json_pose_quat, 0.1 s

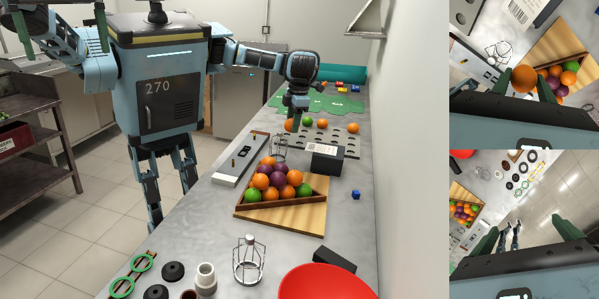R 529 -372 517, 9 0 -100, 0 -100 0, 110. L 469 284 189, -5 -2 -100, 89 -45 -3, 50. Base. Camera 1134 -448 608, -73 49 -47, 56 83 0
{"right": {"position": [0.529, -0.372, 0.517], "rotation": [0.001, -0.999, 0.000, -0.044], "gripper": 0.110}, "left": {"position": [0.469, 0.284, 0.189], "rotation": [0.003, -0.852, -0.523, 0.027], "gripper": 0.050}, "base": [0.000, 0.000, 0.000]}

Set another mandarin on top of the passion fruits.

{"right": {"rotation": [0.001, -0.999, 0.000, -0.045]}, "left": {"position": [0.506, 0.242, 0.193], "rotation": [0.000, -0.854, -0.520, 0.013], "gripper": 0.043}}
